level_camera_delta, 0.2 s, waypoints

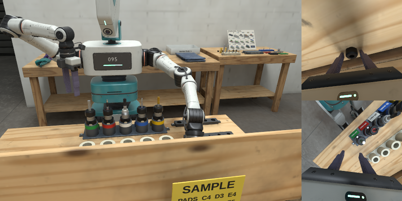R -362 371 973, 0 100 0, 76 0 -65, 59. L 157 591 597, -5 82 -57, 100 0 -8, 64. Base. Camera 611, 0 39 92, 100 -1 0

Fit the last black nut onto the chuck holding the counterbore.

R500500500 L500501500500500500460 B500500500
